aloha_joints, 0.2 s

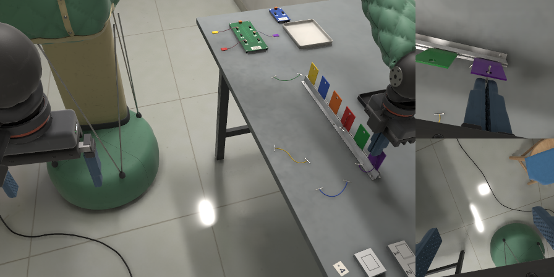R joints 94 9 -79 72 -90 101 -117, 872 133 258, 0 0 -100, 0 -100 0, 110. L joints -51 112 31 79 108 -71 -82, 753 766 83, 0 0 -100, 99 11 0, 2. Torso joints 584. Camera 1208 295 695, -66 12 -74, 17 99 2
[-0.890, 1.962, 0.539, 1.384, 1.889, -1.237, -1.435, 0.02, 1.632, 0.162, -1.384, 1.264, -1.578, 1.771, -2.035, 1.00, 0.584]

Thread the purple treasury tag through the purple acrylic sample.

[-0.896, 1.963, 0.539, 1.375, 1.891, -1.234, -1.443, 0.15, 1.632, 0.162, -1.384, 1.264, -1.578, 1.770, -2.035, 1.00, 0.584]
